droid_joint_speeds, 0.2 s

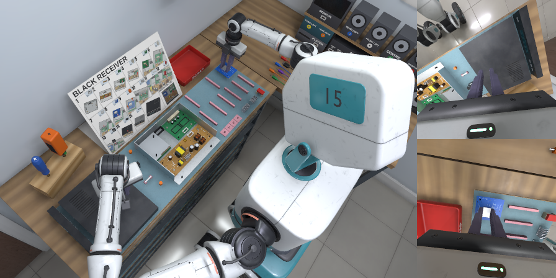R joints 85 44 -93 50 92 -83 -87, 584 -434 45, 0 0 -100, -100 -5 0, 21. L joints 106 67 -102 114 94 -86 28, 429 312 144, 8 -3 -100, 30 95 0, 19. Torso joints 340. Base. Camera 108 455 1109, 23 -44 -87, -75 -65 14

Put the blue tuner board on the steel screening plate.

[0.30, 0.06, 0.09, 0.13, -0.04, -0.36, 0.08, 1.00, 0.00, 0.00, 0.00, -0.01, 0.00, 0.00, 0.00, 0.85, -0.002, 0.000, 0.000, 0.00]
